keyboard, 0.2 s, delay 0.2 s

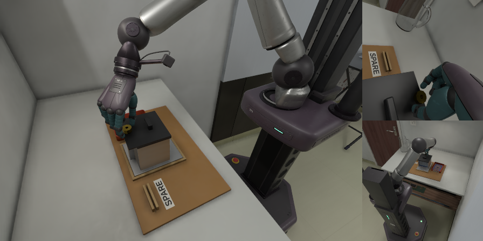R -134 346 384, 0 100 1, -32 1 -95, 21, tips 14 22 125, 15 72 125, 7 44 74, -10 40 66, -21 39 60. Camera 1240, 2 63 77, 100 -3 0

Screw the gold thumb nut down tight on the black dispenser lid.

> r1 w1 q23
